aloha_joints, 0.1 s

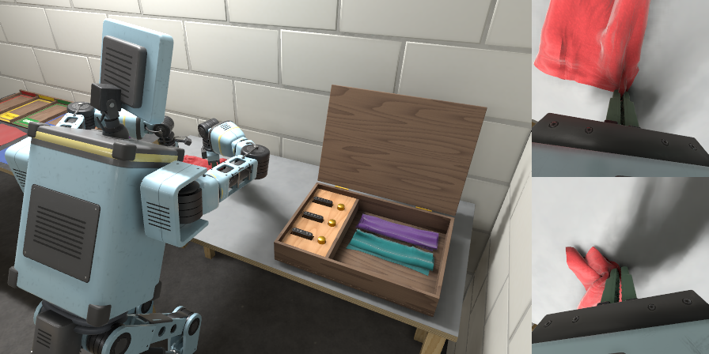R joints 111 13 -85 79 76 -84 -59, 574 -9 15, 11 8 -99, -81 -57 -13, 6. L joints 123 36 -102 104 -93 79 -3, 505 156 14, 2 1 -100, -95 -32 -2, 3. Torso joints 348. Base. Camera -550 -805 891, 74 37 -56, 42 -91 -3
[2.142, 0.627, -1.779, 1.817, -1.618, 1.378, -0.053, 0.03, 1.935, 0.218, -1.485, 1.379, 1.326, -1.463, -1.032, 0.05, 0.348, 0.000, 0.000, 0.000]

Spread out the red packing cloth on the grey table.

[2.137, 0.627, -1.782, 1.821, -1.622, 1.376, -0.047, 0.05, 1.930, 0.224, -1.488, 1.387, 1.328, -1.467, -1.029, 0.06, 0.348, 0.000, 0.000, 0.000]
